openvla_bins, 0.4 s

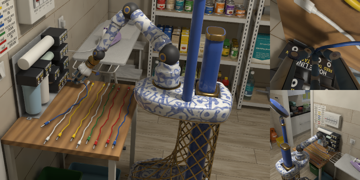R -375 -59 2216, -64 61 46, -17 48 -86, 2, tips 0 -10 148, 7 6 147, -6 5 148. Base. Camera 1075, 4 -88 -48

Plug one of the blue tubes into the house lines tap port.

117 125 129 128 128 128 84 128 128 128 128 128 128 128 129 128 128 128 128
